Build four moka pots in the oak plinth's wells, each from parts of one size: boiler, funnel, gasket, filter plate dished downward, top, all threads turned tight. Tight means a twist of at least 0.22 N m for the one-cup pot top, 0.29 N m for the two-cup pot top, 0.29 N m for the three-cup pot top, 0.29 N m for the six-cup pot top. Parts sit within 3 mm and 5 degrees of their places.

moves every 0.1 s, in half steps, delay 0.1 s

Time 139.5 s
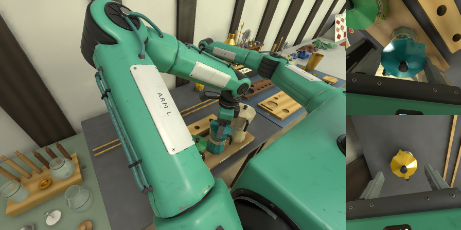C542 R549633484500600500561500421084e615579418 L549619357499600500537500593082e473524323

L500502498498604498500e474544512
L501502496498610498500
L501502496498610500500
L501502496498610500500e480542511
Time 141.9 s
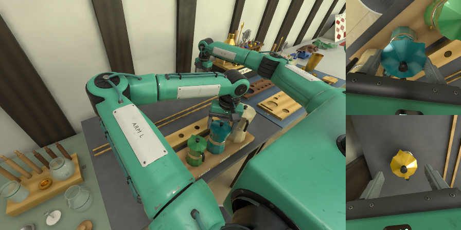C542 R549633484500600500561500421084e615580418 L549619357500600500408500539082e461559330

L500502498500506500500
hold
hold
L500504498500500500520
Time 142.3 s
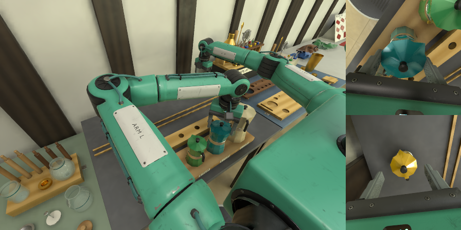C542 R549633484500600500561500421084e615580418 L549619357500600500410500543082e461560330

hold
hold
hold
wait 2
L499494496
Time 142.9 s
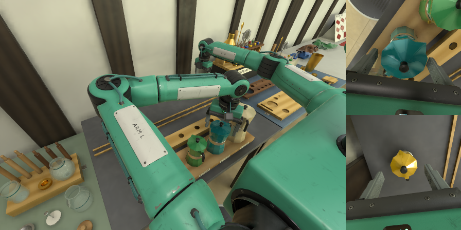C542 R549633484500600500561500421084e615580418 L549620357500600499410500543102e461560330

L499474496
L501456496500492500500
L500466498500456500500e499472494
L500488498500418502500e503474496
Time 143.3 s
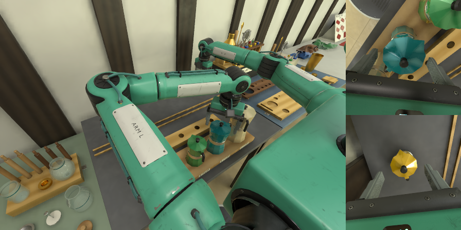C542 R549633484500600500561500421084e615580418 L550614357500600500407500538102e461556329

L498498498500400502500e501480496
L498500498502398500500
L498498498502396500500e501478494
L501498496500396502500
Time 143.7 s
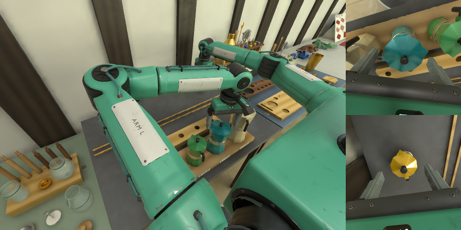C542 R549633484500600500561500421084e615579418 L549614357500600500406500467102e462551328

L501498496500394502500
L500500498502396500500e503474492
L498498498502396500500
L498498498500396500500
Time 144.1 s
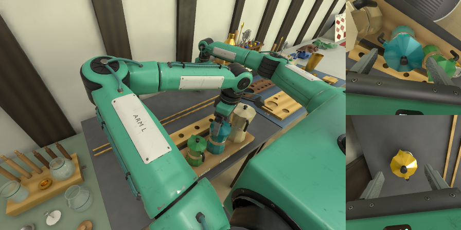C542 R549633484500600500561500421084e615580418 L550614357500600500456500410102e463545327

L498498498500396500500e505472493
L498498498500396502500
L501498496500396502500
L501498496502396500500e509472493
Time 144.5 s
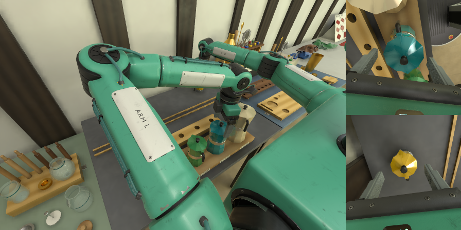C542 R549633484500600500561500421084e615579418 L549614357500600500522500403102e464540326

L498498498502396500500
L498498498500396500500e514466490
L498500498500394500500
L498498498502396502500
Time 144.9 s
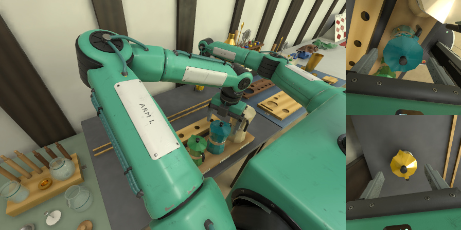C542 R549633484500600500561500421084e615580418 L549614357500600500584500446102e467533324

L501498496502396502500e518464491
L501498496500398500500
L498498498500398500500e520462487
L498498498502396500500
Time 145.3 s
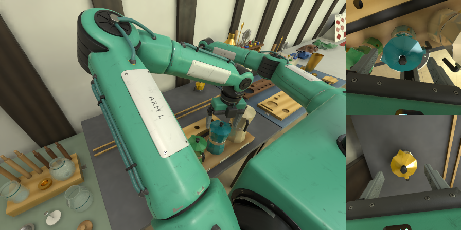C542 R549633484500600500561500421084e615580418 L550614357500600500596500528102e473522321

L500496498502394500500
L501498496500394500500e528460486
L498498498500396500500
L498498498502404500500
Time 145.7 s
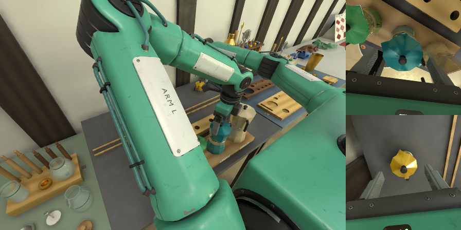C542 R549633484500600500561500421084e615580418 L550614357500600500556500583102e478515319

L498498498502440500500
L498498498500478500500
L498498498500496500500
hold
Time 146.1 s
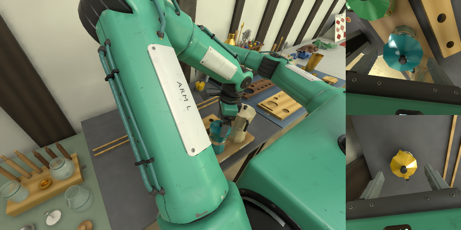C542 R549633484500600500561500421084e615580418 L549614357500600500513500599102e482510317

hold
L501510494
L499522492e506508511
L499528494e508510513
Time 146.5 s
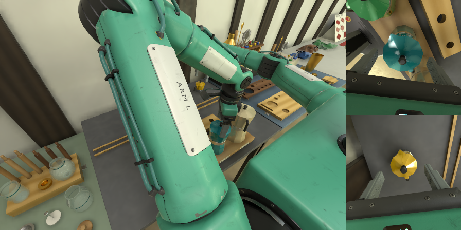C542 R549633484500600500561500421084e615579418 L549615357500600500513500599102e482510317

L501522496e506510513
L500512498
L498502498
hold
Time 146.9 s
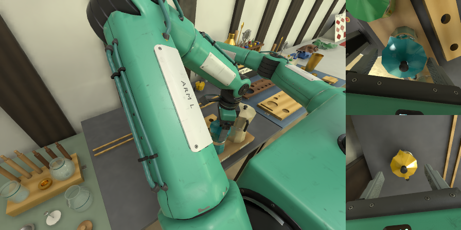C542 R549633484500600500561500421084e615579418 L550620357500600500513500599102e484511319

L499498496500500500460
L501498496500500500460
L500500498500500500460
L500500498500500500490
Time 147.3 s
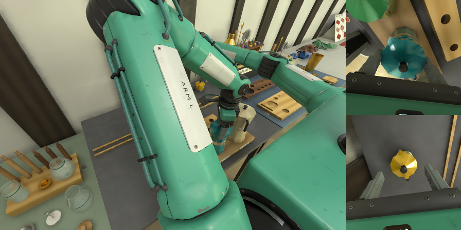C542 R549633484500600500561500421084e615579418 L549620356500600500513500599082e484511319

L501500496500508500490
L501500496500544500490
L501500496500584498500e466538513
L501500496500604498500
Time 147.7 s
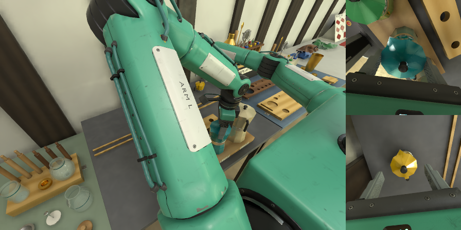C542 R549633484500600500561500421084e615580418 L549620357499600500534501594082e481515320

L501500496498606498500
L501500496498606498500e463550517
L501500496498606498500
L501500494498606498500e470546513
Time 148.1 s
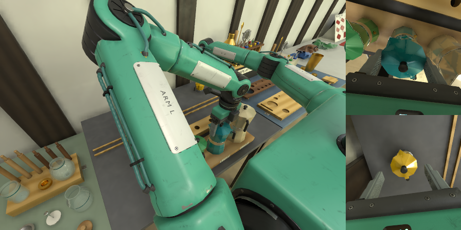C542 R549633484500600500561500421084e615580418 L549620357499600500586501551082e475522323

L501500494498606498500
L501500494498606498500e474546510
L501500494496608497500
L501500494496608497500e478542509
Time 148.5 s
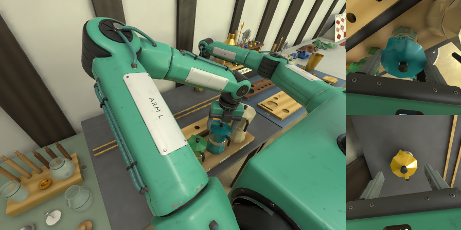C542 R549633484500600500561500421084e615580418 L549620357499600501597501476082e470530325

L501500494496606497500
L501500494496606497500
L501500494496606497500e485540508
L501500494496606497500
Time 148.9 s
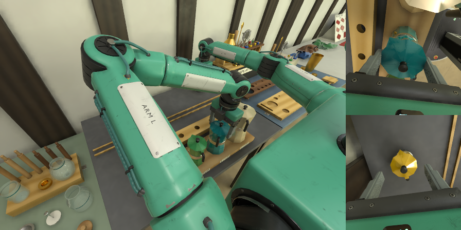C542 R549633484500600500561500421084e615579418 L549620357499600502551502414082e466538326

L501500494496606499500
L501500494494606499500e489538508
L501500494494604499500
L501502494494606499500e493534507
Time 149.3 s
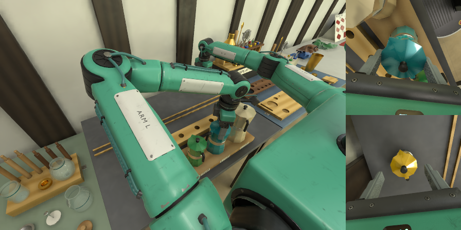C542 R549633484500600500561500421084e615579418 L549620357500600502466502406082e463546328

L501502494496606501500
L501502494496606501500
L501502494496606501500e495526505
L499502494496606501500
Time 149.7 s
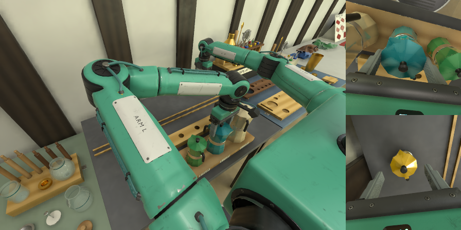C542 R549633484500600500561500421084e615580418 L549620357501600501409501458082e462551329

L499502494498600502500
L501502494498576502500
L501502496498546502500e501508504
L501502496498524502500
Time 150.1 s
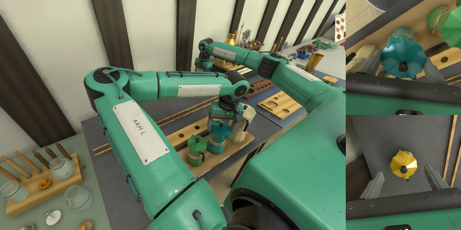C542 R549633484500600500561500421084e615580418 L549620357501600500401501516082e461555329

hold
hold
hold
R499524494500496500500 L501502496502496500500
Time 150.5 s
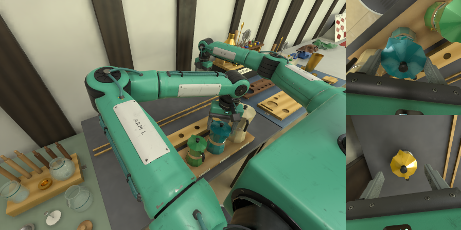C542 R549633484500600500561500421084e615579418 L549620357500600499402500522082e462554329

R495550493500494500500 L501502496502486500500
R497558493500494500500 L501502496500484500500
R499546496 L501502496500490500500
R501528496
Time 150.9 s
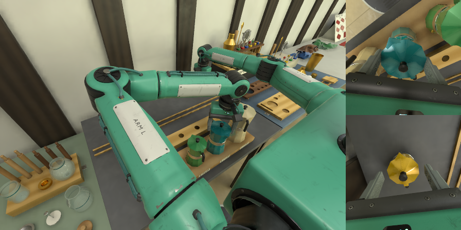C542 R549643484500600500564500423084e615583417 L549620356500600499401501515082e462554329

R501512496
hold
hold
R498496498500500500460 L500502498500496500520
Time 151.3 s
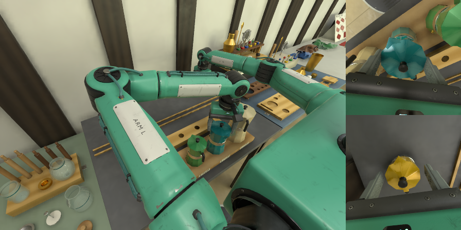C542 R549646484500600500564500423084e615586417 L549620356500600500401500515082e462554329

R498496498500500500460
R499496496500500500460
R499496496500500500490
R501494496500500500490 L499492496
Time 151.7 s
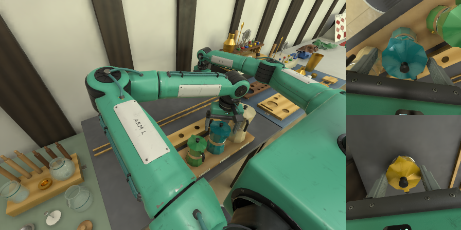C542 R549646484500600500564500423063e614585417 L550621357500600499401500513102e462555329

R501482496500500500490 L499466496
R499468492 L494440497
R491454468502494500500 L477428494500492500500e480460473
R483444443502484500500 L451432488500482500500
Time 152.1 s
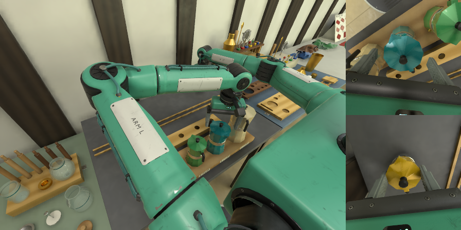C542 R548641481500600500565500424063e617583417 L548610356500600500401500511102e460549326

R476442419500478500500 L422444482500472500500
R470444404498474500500 L400458476500466500500
R468452396498470500500 L390472477500462500500e420492413
R468454394500470500500 L388478477500462502500
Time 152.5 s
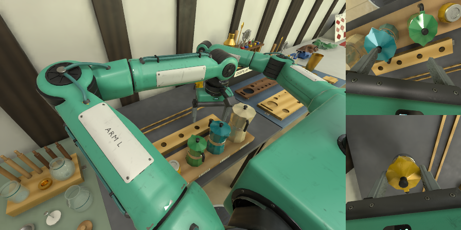C542 R543631466500600500576500435063e623581418 L531602353501600500400501491102e449545315

R468456392500470500500 L388484477500460502500
R468458394498470500500 L391490475500460500500
R468460394498470500500 L389494475500462500500e444512402
R466462392498470500500 L388496477500462502500e452510404
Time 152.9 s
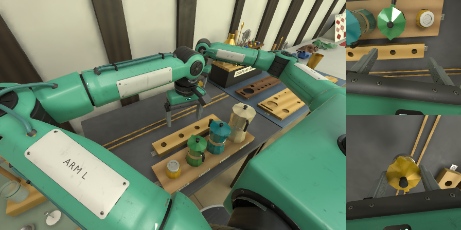C542 R536621441500600501590500456063e626577418 L504599347501600500409501459102e431546289

R468462392498470500500 L388498477500462502500e461516409
R468464392500470500500 L388500477500460502500e465520410
R466466392500468500500 L390502477500460500500e473522415
R466468392500468500500 L392504477500462500500e478524420
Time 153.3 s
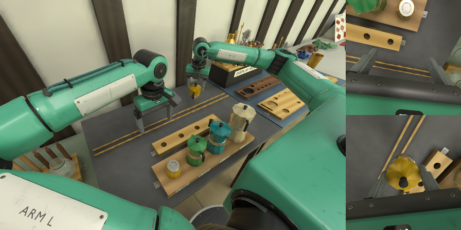C542 R530615421500600501597500474063e623575418 L483599343501600500422501437102e425549273

R468468394498470500500e454480497 L390508477500462502500e482524422
R468470394498470500500 L390512479500462502500e488524433
R468470392498470500500 L392516479500460502500e490524436
R469472390500468500500e439470490 L394522478500462502500e493526442
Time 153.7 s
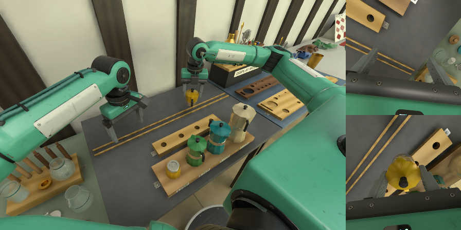C542 R523609398500600500600500497063e614571418 L459601338501600500443501418102e421554256

R468476392500468500500e439456487 L412530480500468502500e495524455
R470478392500470500500e436464484 L431534485500476502500
R470478392498470500500e430478481 L465522493500486502500
R470480392498470500500 L492506499
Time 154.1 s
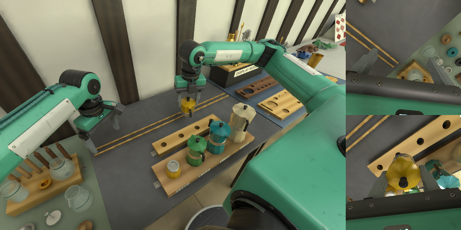C542 R514603372500600500597500523063e596563414 L440608334501600500463500407102e420560244

R470484392500468500500 L504498501
R469488390500468502500
R469494390500470502500
R470500392500470500500
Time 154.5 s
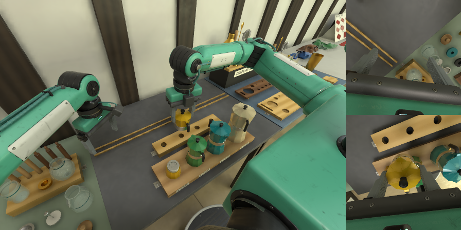C542 R508601351500600500591500542063e583560408 L440608334500600500463500407102e420560244

R470514394500470500500
R473528401498472500500
R481546426498478500500
R489560456500486502500
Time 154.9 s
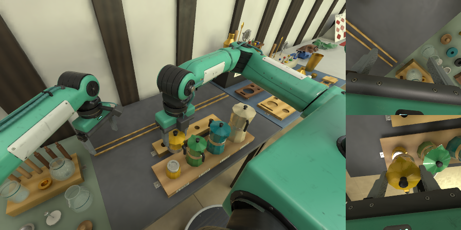C542 R502606329501600500579499561063e565561398 L440608334500600500463500407102e420560244

R497578481500494502500
R501584494
R502556498
R504520499
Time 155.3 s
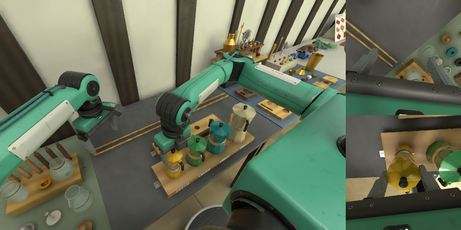C542 R501622325500600500577500564063e561569396 L441608335500600500463500407102e420560245

hold
hold
hold
hold
R502498502 L504498501
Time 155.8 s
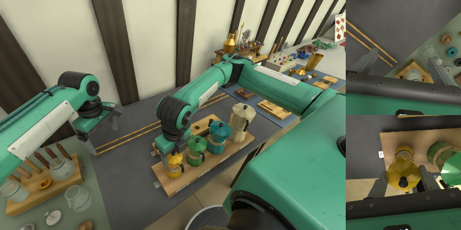C542 R501623325500600500577500564063e561571396 L441608335500600500463500407102e420560244

R503498505 L506496503
hold
L504498501
R504498499
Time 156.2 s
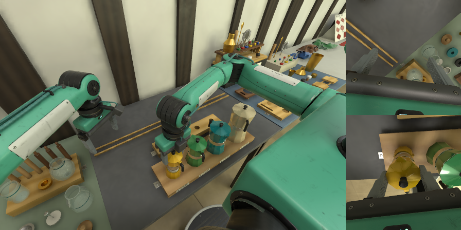C542 R501623326500600500577500564063e561571396 L441608335500600500463500407102e420559245

hold
R502502500
R502514500
R502524500
